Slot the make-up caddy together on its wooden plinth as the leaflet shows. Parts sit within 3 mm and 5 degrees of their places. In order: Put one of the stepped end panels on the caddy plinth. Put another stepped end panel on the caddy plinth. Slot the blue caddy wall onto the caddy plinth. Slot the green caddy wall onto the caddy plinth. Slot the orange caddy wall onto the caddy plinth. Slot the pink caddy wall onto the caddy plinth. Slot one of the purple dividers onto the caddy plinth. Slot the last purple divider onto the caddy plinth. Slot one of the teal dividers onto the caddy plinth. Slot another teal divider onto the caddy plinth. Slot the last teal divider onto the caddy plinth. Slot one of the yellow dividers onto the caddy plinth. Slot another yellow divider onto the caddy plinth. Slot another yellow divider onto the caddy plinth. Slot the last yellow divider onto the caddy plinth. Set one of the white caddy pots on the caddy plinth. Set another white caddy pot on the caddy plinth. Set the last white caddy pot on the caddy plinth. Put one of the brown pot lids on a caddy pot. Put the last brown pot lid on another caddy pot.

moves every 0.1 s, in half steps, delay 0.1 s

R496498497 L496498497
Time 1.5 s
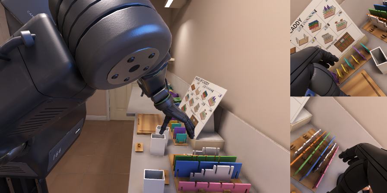C518 R535566358500600500600500499081t513490603i518589604m503590605r489590602l476588586e496495288 L514560447500600500400500500081t513510603i518411604m503411605r489410602l476412586e418513465

R496496497 L496494497
R496486497e501488502 L496486497e503488501
R499472498e501474502 L499472498e503474501
R499456498e501460502 L499456498e503460501
R498444496e500452500 L499444498e503454501
R496438497e499448498 L496436497e501450502
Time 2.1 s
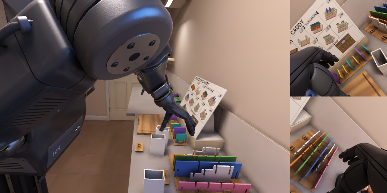C518 R535563358500600500600500499081t513490603i518589604m503590605r489590602l476588586e496492288 L514556447500600500400500500081t513510603i518411604m503411605r489410602l476412586e418509465

R496438497e500446500 L496436497e501448502
R497442499e501446502 L496440497e501446502
R499444498e501446502 L497444499e503446501
R499446498e501446502 L497446499e503446501
R498444496e501446502 L499444498e503446501
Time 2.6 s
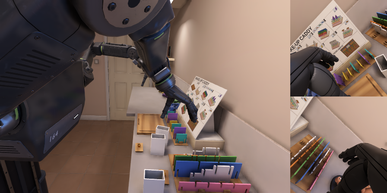C518 R534550358500600500600500499081t513490603i518589604m503590605r489590602l476588586e496480288 L514543446500600500400500500081t513510603i518411604m503411605r489410602l476412586e418498465

R496444497e501446502 L498444496e503446501
R496444497e501446502 L496444497e503446501
R496446497e501446502 L496444497e500446500
R496446497e501448502 L496446497e501448502
R496446497e501448502 L496446497e503448501
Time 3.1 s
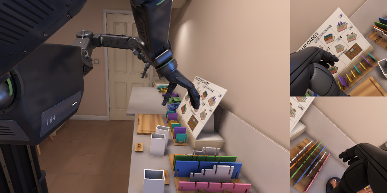C518 R535537358500600500600500499081t513490603i518589604m503590605r489590602l476588586e496466288 L514531447500600500400500500081t513510603i518411604m503411605r489410602l476412586e418483465

R497446499e501448502 L496446497e503448501
R499450498e502450504 L498450496e503448501
R498460496e504454505 L498460496e503450501
R498476496e504470505 L497474499e503466501
hold
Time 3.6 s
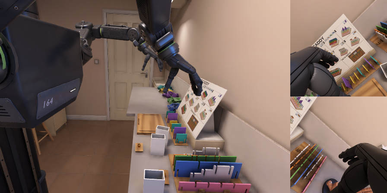C518 R535527358500600500600500499081t513490603i518589604m503590605r489590602l476588586e496457288 L514521446500600500400500500081t513510603i518411604m503411605r489410602l476412586e418475465

hold
L498496496
hold
R496496497
L496498497
B500500501
B501500507
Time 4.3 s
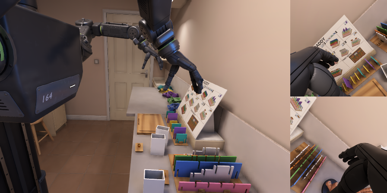C518 R535526358500600500600500499081t513490603i518589604m503590605r489590602l476588586e496455288 L514520446500600500400500500081t513510603i518411604m503411605r489410602l476412586e418472465

B502501519
B504502532
B505503544
B507503554
B508504563
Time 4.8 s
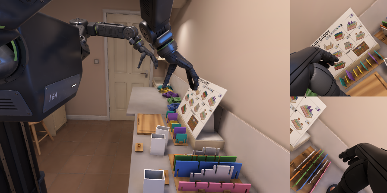C518 R534526372500600500599500510081t513490603i518589604m503590605r489590602l476588586e505455300 L504520457500600500401500489081t513510603i518411604m503411605r489410602l476412586e404472465

B508504569
B508505573
B509505575
B509505576
B508504573
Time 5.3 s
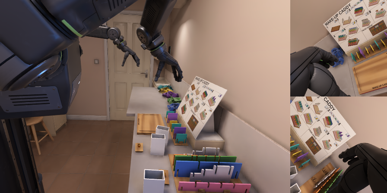C518 R528526402500600500594500534081t513490603i518589604m503590605r489590602l476588586e516455323 L478520478500600500406500466081t513510603i518411604m503411605r489410602l476412586e381472461

B508504568
B507504562
B506503553
B505502543
B504502531
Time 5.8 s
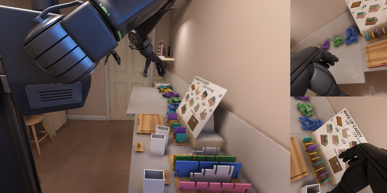C518 R512526431500600500582500557081t513490603i518589604m503590605r489590602l476588586e522455353 L445520492500600500418500442081t513510603i518411604m503411605r489410602l476412586e355472449

B502502518
hold
hold
hold
hold
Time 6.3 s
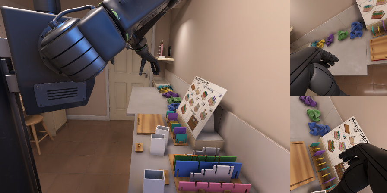C518 R509526436500600500579500561081t513490603i518589604m503590605r489590602l476588586e522455357 L439520493500600500421500439081t513510603i518411604m503411605r489410602l476412586e352472448

hold
hold
hold
Rr500497501
Ri501500500m501500500r500480500l501490505
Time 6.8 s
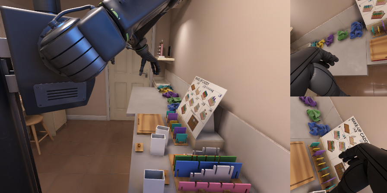C518 R509526436500600500579500561081t513490603i518589604m503590605r489590602l476588586e522455357 L439520493500600500421500439081t513510603i518411604m503411605r489410602l476412586e352472448

Ri502500500r501451484l504464503
Rm502500500r502450462l506447484
Rr502469458l504459461
Rl502483464
Rl500500480
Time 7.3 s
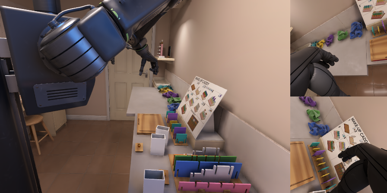C518 R509526436500600500579500561081t513490603i520589604m505590605r491534568l482533571e522455357 L439520493500600500421500439081t513510603i518411604m503411605r489410602l476412586e352472448

Rr500500495l501500495
R505496496t500503501i500493501m500496500r500501496l500500498
R519490498500498500500t500509501i500488501m500491500
R541486498502494499500t500511501i500486500m500488500
R571488500502488499500t500512500i500489500m500488500
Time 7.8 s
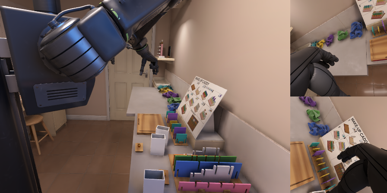C518 R511525436500600500579500562073t513496605i520579605m505583605r492534556l482532551e523455355 L439520493500600500421500439081t513510603i518411604m503411605r489410602l476412586e352472448

R598496503502484499500t500511500i500488500m500488500
R618504502502480499500t500512500i500488500m500488500e547534463
R631510501503480496500t500513500i500488500m500488500e546538461
R633516497503478496500t500511500i500488500m500488500e547544463
R634520493503478496500t500510500i500492500m500488500e546550461
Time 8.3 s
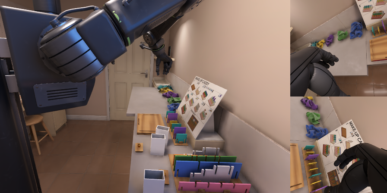C518 R533526437500600501570499571035t513514605i520560605m505564605r492534555l482532551e533462347 L439520493500600500421500439081t513510603i518411604m503411605r489410602l476412586e352472448

R633526487503476496500t500510500i500494500m500495500e545556464
R631530479503474496500t500504500m500494500e542560463
R631536468505474496500t500504500e540562459
R625540455505472497500t500503499i500498499m500498499l501500499e538564454
R615546440505470497500t500501500i500499500m500499500e536566444
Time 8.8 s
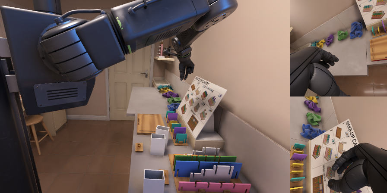C518 R559531435502600502557497582017t513523605i520552605m505553606r492534555l482532551e540472340 L439520493500600500421500439081t513510603i518411604m503411605r489410602l476412586e352472448

R602550426505470497500t500503499i500499499m500498499
R586554409505470496500t501508498i500496499m500495499r500500499l500501499
R569558397505470496500t501513496i499494498m500494497r500500497l500500498
R551562388504472498500t500498501i500502501m500502501r500500499l500500499
R537564381504472498500t499494502r500500501l500500501e507556406
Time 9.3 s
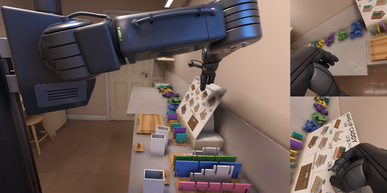C518 R580542420502600506538494592003t514532602i519548604m505548604r492534554l482533549e547486325 L439520493500600500421500439081t513510603i518411604m503411605r489410602l476412586e352472448

R523564379504474498500
R511566378504476498500
R503568379502478499500r500500501
R497570380502478499500
R492572383502480499500
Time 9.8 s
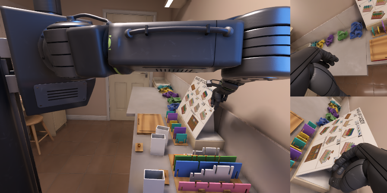C518 R586556395502600509520491597013t513527604i520552605m505552605r492534555l482533550e547498304 L439520493500600500421500439081t513510603i518411604m503411605r489410602l476412586e352472448

R489576386502480499500
R486582390500482500500
R485588397501482502500
R486598405501484502500
R488602417502486499500e485536478
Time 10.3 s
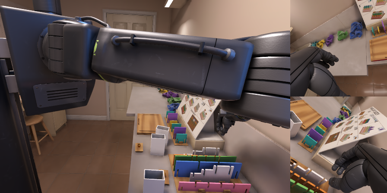C518 R584573371501599511506489599013t513527604i520552605m505552605r492534556l482533550e541508288 L439520493500600500421500439081t513510603i518411604m503411605r489410602l476412586e352472448

R490602436502490499500
R492594455
R494576474500496500500
R496554486
R497528495
